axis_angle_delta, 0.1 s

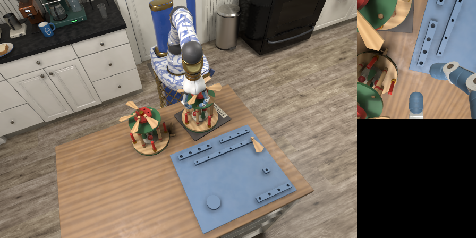R 578 -111 318, 2 1 -100, 97 -26 2, 96, tips 0 -115 124, 23 13 147, -23 13 147. Base. Camera 1165 -352 1033, -59 16 -79, 36 93 -8

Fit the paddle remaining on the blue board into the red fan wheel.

position: 2.3 5.6 -0.1; rotation: 0.02 -0.15 0.99 4.6; gripper: 9.6; thumb: 0.0 0.0 0.1; index: 0.1 0.0 0.0; middle: 0.0 0.0 0.0
base: 0.0 0.0 0.0
